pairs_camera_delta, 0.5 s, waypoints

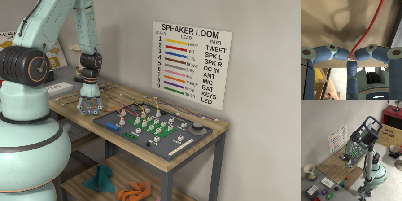R -286 61 1349, -10 95 31, 28 32 -90, 11, tips 0 -13 132, 11 7 131, -12 7 132. Base. Camera 603, 2 -92 -39

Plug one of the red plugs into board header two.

position x=+2 y=+5 z=+16 rotation rx=-1.4 ry=+1.6 rz=+2.2 grip=-11 thumb thumb_x=+0 thumb_y=+5 thumb_z=-3 index index_x=-6 index_y=-5 index_z=-4 middle middle_x=+8 middle_y=-7 middle_z=-8 | base forward=+0 left=+0 turn_left=+0.0
